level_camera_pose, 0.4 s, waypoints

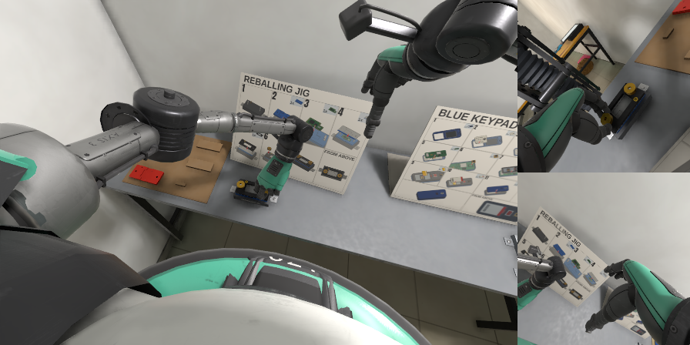R 202 274 311, 0 100 0, 25 0 97, 96, tips 15 -12 123, 21 106 124, 4 106 125, -13 107 122, -28 104 102. L 24 609 318, -1 100 0, 61 0 79, 16, tips 14 -32 124, 24 -64 125, 7 -63 125, -11 -43 56, -22 -42 51. Base. Camera 665, 0 85 53, 100 0 0
R551568328500600500525500597096t500500500i500500500m500500500r500500500l500500500 L506652330499600500561500579016t500500500i500500500m500500500r500500500l500500500 B500500500

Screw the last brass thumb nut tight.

R550569328 L506652330498600501588501547002t504479492i498512496m499511496r501500500
